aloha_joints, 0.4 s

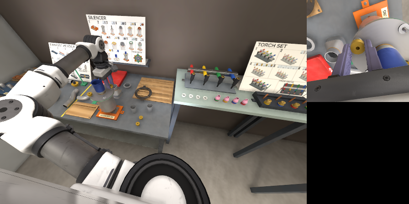R joints -84 106 88 85 74 94 -86, 673 362 212, 0 1 -100, -100 10 0, 25. Torso joints 560. Base. Head 11 49. Camera 247 16 609, 65 13 -75, 20 -98 0
[-1.459, 1.855, 1.530, 1.481, 1.298, 1.637, -1.508, 0.22, 0.560, 0.000, 0.000, 0.000, 0.199, 0.848]

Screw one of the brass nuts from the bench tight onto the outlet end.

[-1.452, 1.804, 1.476, 1.477, 1.354, 1.690, -0.559, 0.00, 0.560, 0.000, 0.000, 0.000, 0.198, 0.848]
